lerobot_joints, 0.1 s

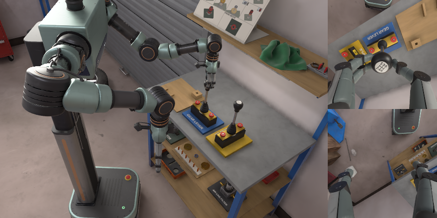R joints -17 112 121 -80 65 122, 395 -408 380, 0 0 -100, 0 100 0, 126, tips 0 -75 146, 12 74 147, -12 74 147. L joints 46 -10 61 -7 -107 -80, 630 147 270, 0 -1 -100, -9 100 -1, 38, tips 0 28 145, 12 -27 146, -12 -27 146. Torso joints 941. Base. Camera 419 -1028 1152, -1 74 -68, 100 3 2
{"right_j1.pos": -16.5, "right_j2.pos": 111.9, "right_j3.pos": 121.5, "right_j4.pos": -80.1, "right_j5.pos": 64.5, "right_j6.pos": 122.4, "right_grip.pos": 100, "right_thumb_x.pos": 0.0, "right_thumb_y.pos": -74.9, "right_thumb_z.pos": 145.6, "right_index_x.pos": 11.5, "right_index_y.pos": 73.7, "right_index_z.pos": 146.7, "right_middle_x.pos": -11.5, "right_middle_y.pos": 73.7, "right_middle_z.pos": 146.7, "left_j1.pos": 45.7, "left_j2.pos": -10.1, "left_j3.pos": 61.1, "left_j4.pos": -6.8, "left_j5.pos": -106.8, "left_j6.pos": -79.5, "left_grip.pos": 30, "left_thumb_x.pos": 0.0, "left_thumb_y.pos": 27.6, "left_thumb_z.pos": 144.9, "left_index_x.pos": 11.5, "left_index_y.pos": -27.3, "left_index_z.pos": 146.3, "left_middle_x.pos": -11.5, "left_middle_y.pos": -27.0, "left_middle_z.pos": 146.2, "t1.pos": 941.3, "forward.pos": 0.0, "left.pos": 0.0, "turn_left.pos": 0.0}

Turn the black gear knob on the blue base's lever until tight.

{"right_j1.pos": -16.5, "right_j2.pos": 111.8, "right_j3.pos": 121.5, "right_j4.pos": -80.1, "right_j5.pos": 64.6, "right_j6.pos": 122.5, "right_grip.pos": 100, "right_thumb_x.pos": 0.0, "right_thumb_y.pos": -74.9, "right_thumb_z.pos": 145.6, "right_index_x.pos": 11.5, "right_index_y.pos": 73.6, "right_index_z.pos": 146.8, "right_middle_x.pos": -11.5, "right_middle_y.pos": 73.6, "right_middle_z.pos": 146.8, "left_j1.pos": 45.9, "left_j2.pos": -10.0, "left_j3.pos": 60.6, "left_j4.pos": -6.9, "left_j5.pos": -106.9, "left_j6.pos": -105.3, "left_grip.pos": 18, "left_thumb_x.pos": 0.0, "left_thumb_y.pos": 8.6, "left_thumb_z.pos": 138.3, "left_index_x.pos": 11.5, "left_index_y.pos": -12.1, "left_index_z.pos": 142.4, "left_middle_x.pos": -11.5, "left_middle_y.pos": -12.9, "left_middle_z.pos": 142.4, "t1.pos": 941.3, "forward.pos": -0.1, "left.pos": 0.0, "turn_left.pos": 0.0}
